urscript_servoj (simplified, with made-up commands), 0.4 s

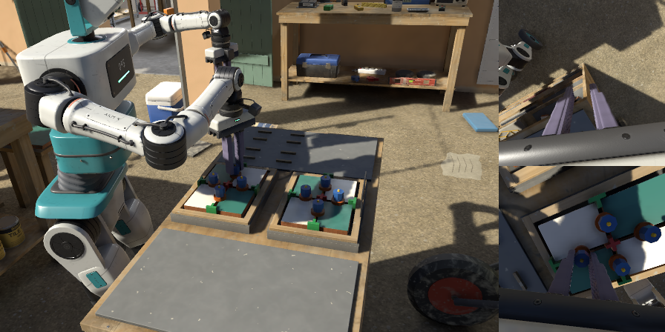R joints 78 25 -76 99 -100 100 117, 445 -78 66, 0 0 -100, -72 -70 0, 25. L joints 102 82 -93 113 95 -97 -6, 377 411 126, 0 0 -100, 60 80 0, 29. Torso joints 368. Camera 556 -1146 659, -6 87 -48, 100 4 -4
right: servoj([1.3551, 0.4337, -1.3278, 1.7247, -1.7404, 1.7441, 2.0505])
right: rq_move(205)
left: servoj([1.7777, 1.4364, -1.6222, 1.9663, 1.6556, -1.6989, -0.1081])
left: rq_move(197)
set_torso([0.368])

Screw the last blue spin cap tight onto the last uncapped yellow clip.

right: servoj([1.3432, 0.4357, -1.3101, 1.7286, -1.7497, 1.7524, 2.7420])
right: rq_move(183)
left: servoj([1.7797, 1.4357, -1.6206, 1.9662, 1.6571, -1.7020, -0.1073])
set_torso([0.367])
